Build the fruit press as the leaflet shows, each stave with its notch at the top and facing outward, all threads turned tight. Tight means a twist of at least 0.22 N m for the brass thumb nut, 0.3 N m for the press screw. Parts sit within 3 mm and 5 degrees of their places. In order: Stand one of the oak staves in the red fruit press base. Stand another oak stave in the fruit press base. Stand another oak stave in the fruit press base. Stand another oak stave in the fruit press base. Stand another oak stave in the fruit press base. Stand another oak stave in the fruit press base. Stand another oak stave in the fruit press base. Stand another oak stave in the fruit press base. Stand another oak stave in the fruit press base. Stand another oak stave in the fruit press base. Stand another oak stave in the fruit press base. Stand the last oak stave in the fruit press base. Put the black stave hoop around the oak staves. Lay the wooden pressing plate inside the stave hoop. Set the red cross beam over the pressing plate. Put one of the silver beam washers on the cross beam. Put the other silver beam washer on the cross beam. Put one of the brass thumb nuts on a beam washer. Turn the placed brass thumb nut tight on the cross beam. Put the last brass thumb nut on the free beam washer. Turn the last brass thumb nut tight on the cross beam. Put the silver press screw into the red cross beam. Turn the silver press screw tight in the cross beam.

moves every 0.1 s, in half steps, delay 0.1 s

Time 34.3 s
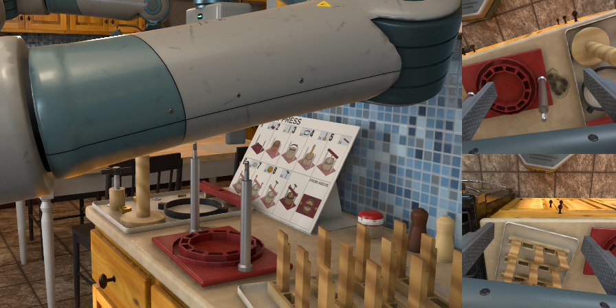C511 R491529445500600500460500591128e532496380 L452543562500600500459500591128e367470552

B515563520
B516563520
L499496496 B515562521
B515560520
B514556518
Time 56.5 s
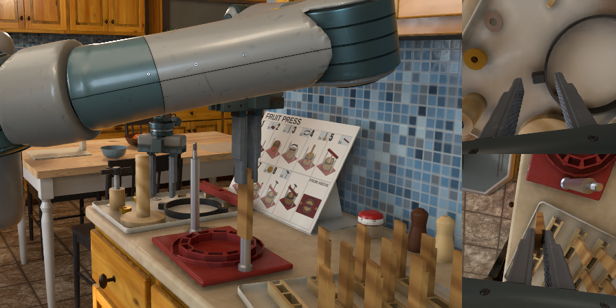C511 R501556488500600499579500561013e530494409 L450601624500600500597500476046e365520621

R446496659502456500500
R459506663502456500500e477504670
R472516665504460499500e468512666
R482524667502464500500e460518659
R496536665504476499500
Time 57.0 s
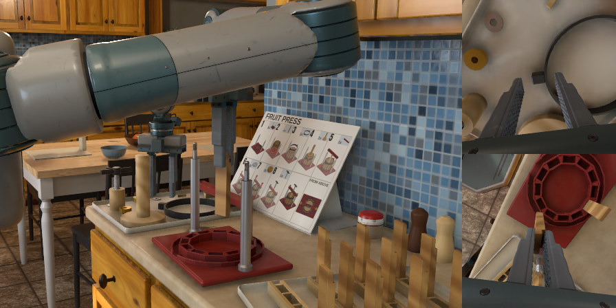C511 R493557520499600499559502581013e525494442 L449601624500600500597500476046e365519621

R507546661
R522560642
R535574620
R542582582
R541582548
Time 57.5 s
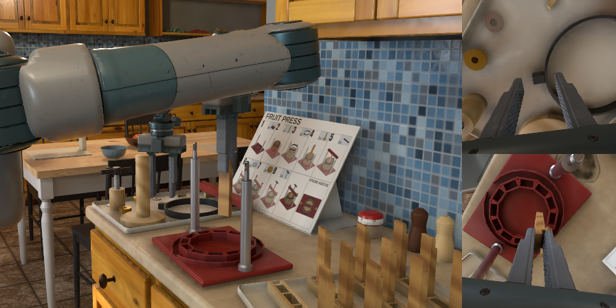C511 R498570549499600499554501584013e517503465 L449601624500600500597500476046e365519621

R532560519502500498500
hold
hold
hold
hold
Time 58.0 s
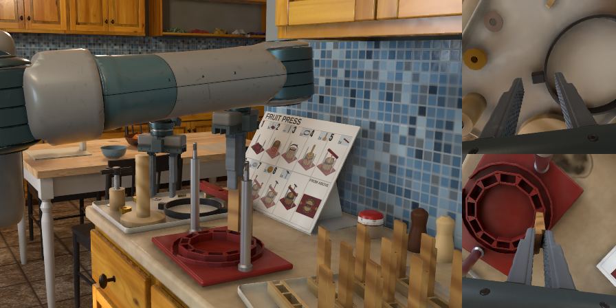C511 R501576551500600500553500585013e517507467 L449601624500600500597500476046e365519621

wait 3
R501498496
hold
hold
R501500494502500500500
R501504492504500499500
R501510492
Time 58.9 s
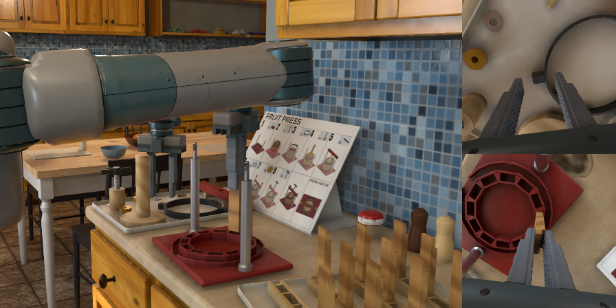C511 R501577550500600500554500584013e517508466 L449601624500600500597500476046e365519621

R499518494
R499526496
R499530496
R500524498
hold
